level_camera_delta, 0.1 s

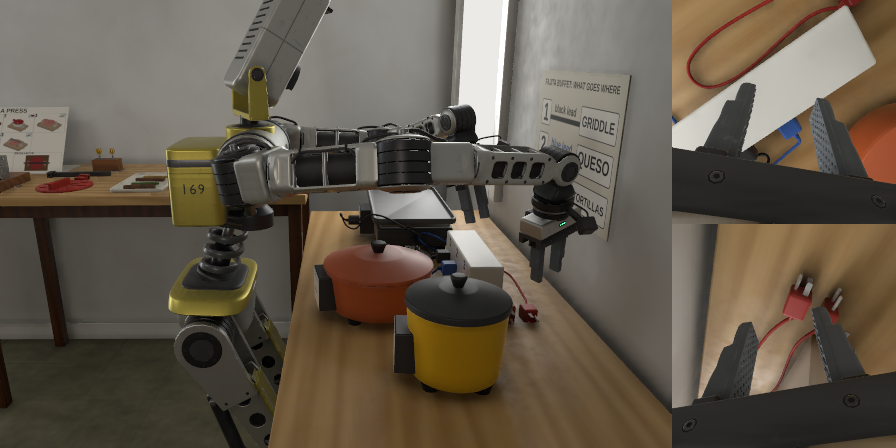R 390 385 964, 9 98 18, -83 17 -53, 44. L 302 331 1147, 21 95 -21, -73 1 -68, 44. Base. Camera 504, 0 29 96, 100 1 0

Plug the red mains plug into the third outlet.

R496524498511527513500 L500500500500500500501 B500500500
